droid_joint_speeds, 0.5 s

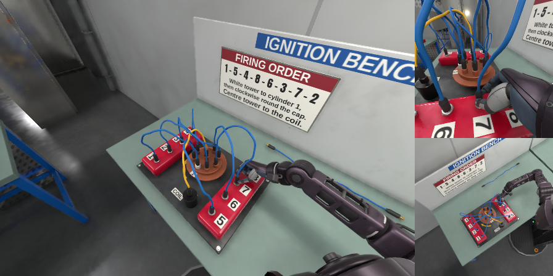R joints -12 58 -3 122 73 -44 29, 392 -194 914, -4 62 -78, 100 8 1, 3, tips 14 28 104, 14 50 105, 6 38 53, -9 36 47, -18 35 43. Torso joints 701. Base. Camera 128 -20 1424, 68 -15 -71, -22 -98 0

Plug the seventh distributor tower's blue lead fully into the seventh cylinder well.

[-0.04, 0.03, 0.11, -0.02, 0.31, 0.03, -0.07, 0.92, -0.002, -0.028, 0.008, -0.004, 0.029, 0.008, 0.000, 0.000, 0.000, 0.000, 0.000, 0.000, 0.000, 0.000, 0.000, 0.000, 0.000, 0.000, 0.000]
